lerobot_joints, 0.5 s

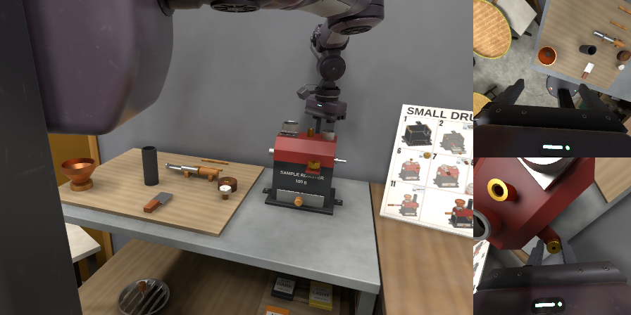R joints 84 43 -100 43 -77 7 143, 585 -446 146, 0 1 -100, 79 62 1, 33. L joints 138 40 -129 110 -73 31 152, 462 211 352, 0 0 -100, 0 -100 0, 110. Torso joints 838. Base. Camera -336 -255 439, 93 5 -36, 7 -100 2
{"right_j1.pos": 84.0, "right_j2.pos": 43.4, "right_j3.pos": -99.6, "right_j4.pos": 43.4, "right_j5.pos": -77.0, "right_j6.pos": 7.4, "right_j7.pos": 143.2, "right_grip.pos": 30, "left_j1.pos": 137.6, "left_j2.pos": 40.0, "left_j3.pos": -129.3, "left_j4.pos": 109.6, "left_j5.pos": -73.3, "left_j6.pos": 30.8, "left_j7.pos": 151.8, "left_grip.pos": 100, "t1.pos": 838.1, "forward.pos": 0.0, "left.pos": 0.0, "turn_left.pos": 0.0}

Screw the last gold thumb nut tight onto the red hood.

{"right_j1.pos": 89.6, "right_j2.pos": 41.8, "right_j3.pos": -114.1, "right_j4.pos": 45.6, "right_j5.pos": -72.1, "right_j6.pos": 16.9, "right_j7.pos": 88.4, "right_grip.pos": 30, "left_j1.pos": 137.6, "left_j2.pos": 40.0, "left_j3.pos": -129.3, "left_j4.pos": 109.6, "left_j5.pos": -73.3, "left_j6.pos": 30.8, "left_j7.pos": 151.8, "left_grip.pos": 100, "t1.pos": 838.0, "forward.pos": 0.0, "left.pos": 0.0, "turn_left.pos": 0.0}
